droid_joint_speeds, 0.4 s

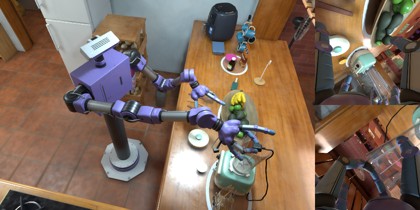R joints 91 -19 19 -6 -41 -74, 1012 31 1397, 96 15 -24, -20 96 -19, 32, tips 0 -25 178, 116 0 177, -1 27 179, -115 0 177. L joints 26 23 119 64 -114 -46, 682 309 1149, 76 -11 -64, 14 99 0, 175, tips 0 97 179, 140 0 163, 0 -97 179, -144 0 160. Camera 929 -616 2275, -38 51 -77, 80 60 0

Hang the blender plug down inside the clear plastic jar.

[-0.03, 0.02, -0.02, -0.13, 0.22, -0.07, 0.91, 0.000, -0.007, 0.003, 0.018, 0.000, -0.008, -0.001, 0.007, 0.005, -0.018, 0.000, -0.008, 0.00, 0.00, 0.00, 0.00, 0.00, 0.00, 0.10, 0.000, 0.000, 0.000, 0.000, 0.000, 0.000, 0.000, 0.000, 0.000, 0.000, 0.000, 0.000]
